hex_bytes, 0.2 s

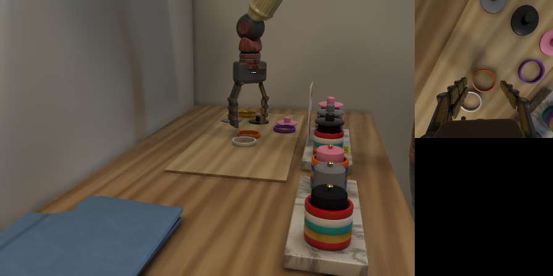R 125 311 1290, 0 100 0, 94 0 34, 84. Base. Camera 372, 0 27 96, 100 1 0

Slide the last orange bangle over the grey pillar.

8027FE81F8008008005D1800800800
